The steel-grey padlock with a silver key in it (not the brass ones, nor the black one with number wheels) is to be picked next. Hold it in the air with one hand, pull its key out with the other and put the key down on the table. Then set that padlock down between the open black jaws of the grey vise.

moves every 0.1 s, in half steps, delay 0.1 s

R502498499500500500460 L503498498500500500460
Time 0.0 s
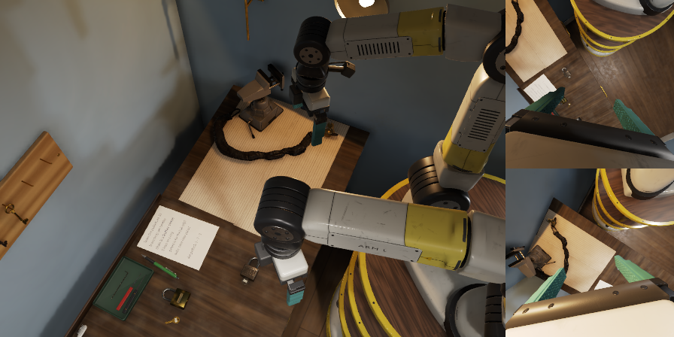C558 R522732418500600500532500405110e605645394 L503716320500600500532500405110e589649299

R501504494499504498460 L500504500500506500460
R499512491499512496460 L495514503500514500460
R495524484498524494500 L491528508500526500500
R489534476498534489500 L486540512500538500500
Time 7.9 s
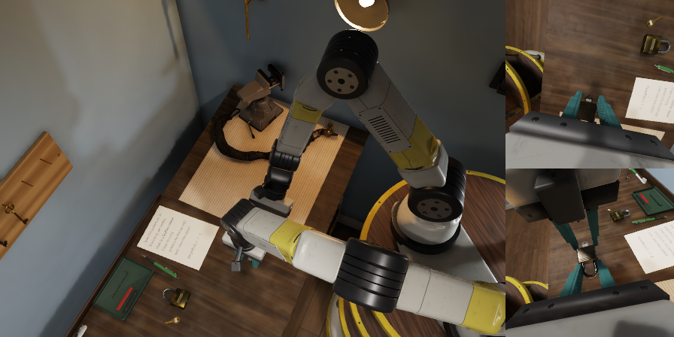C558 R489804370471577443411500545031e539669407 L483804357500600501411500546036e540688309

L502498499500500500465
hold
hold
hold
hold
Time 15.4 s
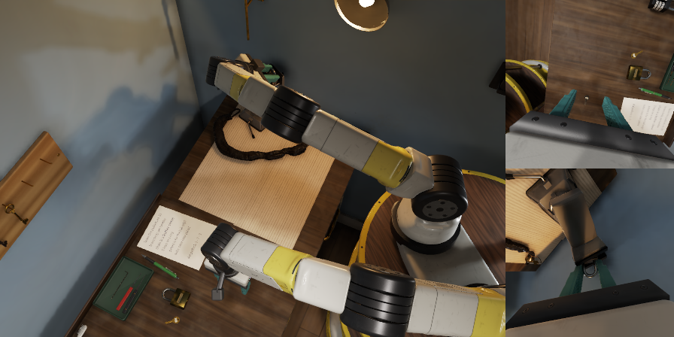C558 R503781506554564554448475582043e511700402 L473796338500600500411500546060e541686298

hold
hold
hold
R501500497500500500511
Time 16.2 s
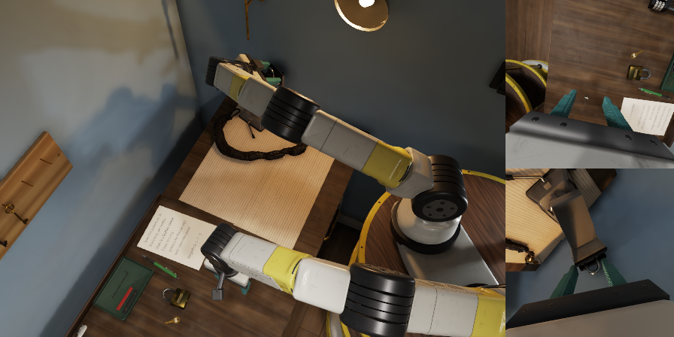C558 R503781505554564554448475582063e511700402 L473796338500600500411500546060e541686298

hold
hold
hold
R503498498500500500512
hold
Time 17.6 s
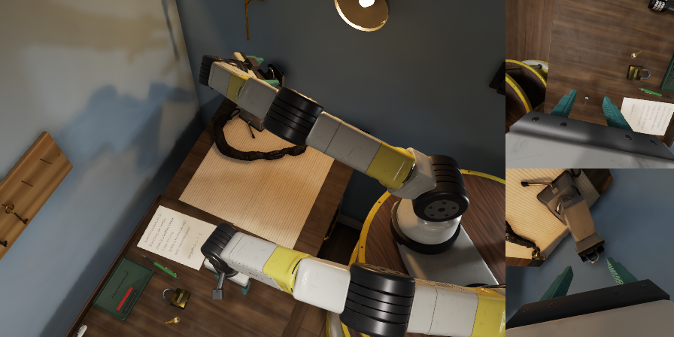C558 R499768495554564555448474581077e514692393 L473796338500600500411500546060e541686298

R509442437
R511452445
R511466459
R509480477
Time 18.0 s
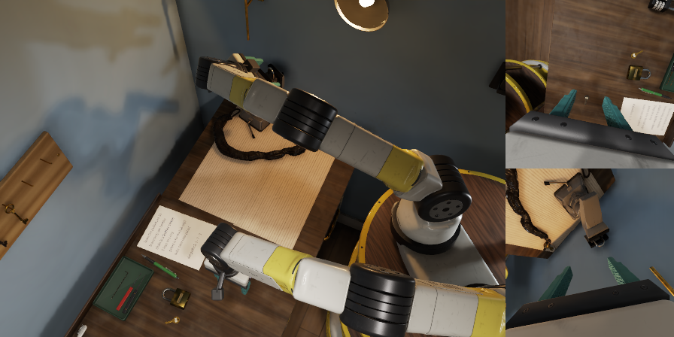C558 R500758483553564555448474581080e519682385 L473796338500600500411500546060e541686298

R506492491
hold
R503498498
hold
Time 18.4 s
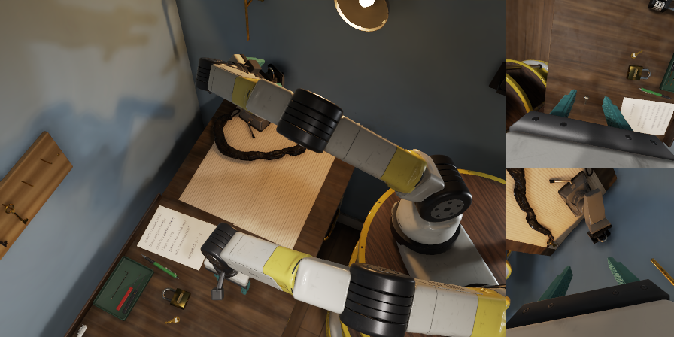C558 R501758482554564555448474581080e519682384 L473796338500600500411500546060e541686298

hold
hold
hold
hold
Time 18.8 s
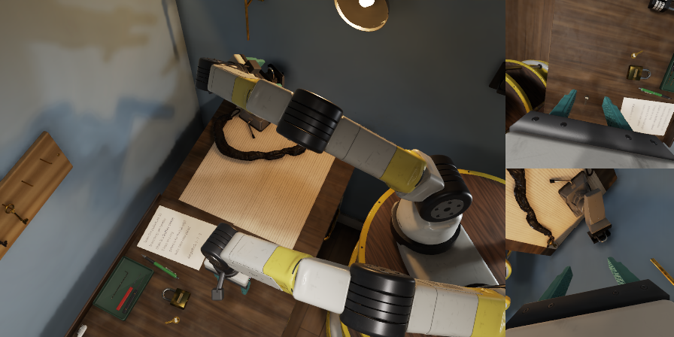C558 R501758482554564555448474581080e519682384 L473796338500600500411500546060e541686298

hold
hold
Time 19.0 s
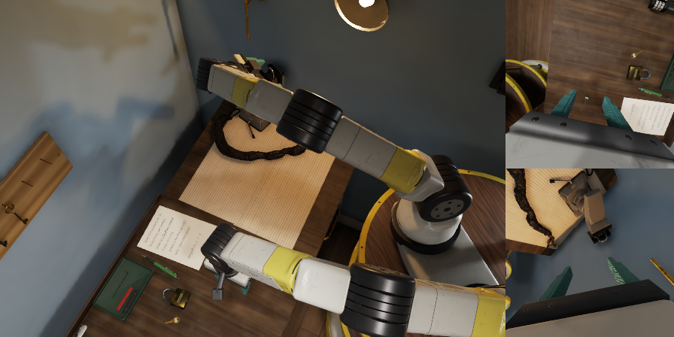C558 R501758482554564555448474581080e519682384 L473796338500600500411500546060e541686298

hold
hold
hold
hold
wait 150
done
